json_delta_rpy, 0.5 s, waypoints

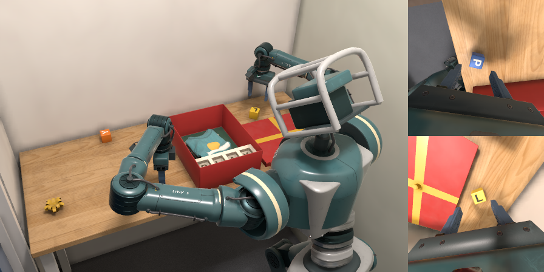R 579 -351 120, 1 1 -100, 93 37 1, 66. L 431 249 107, 1 0 -100, 81 -59 0, 64. Base. Camera -408 766 1033, 61 -50 -61, -63 -78 2

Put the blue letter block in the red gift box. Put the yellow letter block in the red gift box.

{"right": {"position": {"x": 5.7, "y": -2.1, "z": -52.6}, "rotation": {"roll": 0.1, "pitch": 0.0, "yaw": 7.5}}, "left": {"position": {"x": 0.0, "y": 1.4, "z": -39.9}, "rotation": {"roll": 0.1, "pitch": -0.1, "yaw": -0.2}}, "base": {"forward": 0.1, "left": 0.1, "turn_left": 0.0}}
